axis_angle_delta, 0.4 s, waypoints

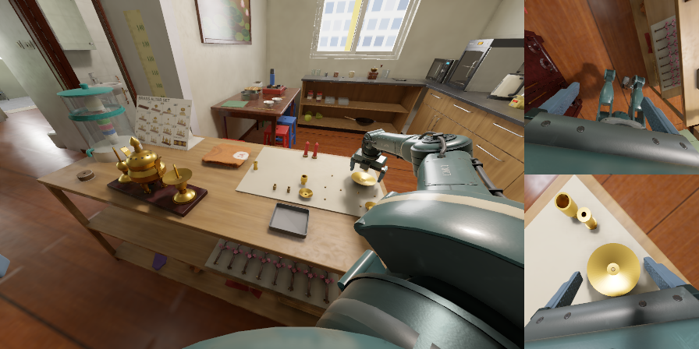R 332 -817 54, 4 -37 -93, -100 -9 0, 110. L 314 160 355, 0 0 -100, 0 -100 0, 110. Base. Head -37 36. Camera 99 -53 518, 65 -49 -59, -60 -80 0

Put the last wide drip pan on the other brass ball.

right position: 0.0 -0.1 -2.8; rotation: -0.13 -0.68 0.72 0.1
base: 0.0 0.0 0.0
head: 0.1 0.0
